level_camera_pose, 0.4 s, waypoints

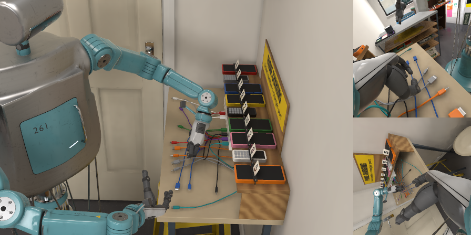R -53 871 932, 8 -21 98, 58 80 12, 96, tips 15 -12 123, 21 106 124, 4 106 125. L 49 1019 1257, -29 96 0, 2 0 100, 8, tips 18 -31 107, 18 -63 108, 6 -44 74. Base. Camera 1072, 0 56 83, 100 0 0
R487718483508479598558580512096t500500500i500500500m500500500 L512755564471596500502500600008t500500500i500500500m500500500 B500500500

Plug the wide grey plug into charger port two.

L512756564471596503511500599008i500501500m500500499
